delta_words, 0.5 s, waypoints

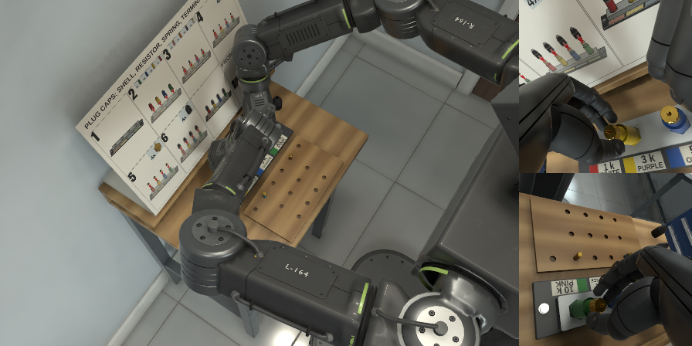R -12 1105 596, -4 98 18, 20 18 -96, 17, tips 13 24 104, 20 54 105, 5 54 105, -8 34 55, -18 33 50. L -79 1106 498, 19 98 -4, 95 -20 -25, 17, tips 12 -24 105, 20 -55 105, 5 -54 106, -9 -34 55, -18 -33 49. Base. Camera 1189, -2 92 39, 100 2 0

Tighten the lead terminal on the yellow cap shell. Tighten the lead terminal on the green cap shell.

R down 1 away 1 ccw 2 close 5t500504500i500495500m500496500r500500499l499500499 L right 1 near 1 ccw 2 close 9t500493500i500505500m500506500r500500500l500500500 B500500500
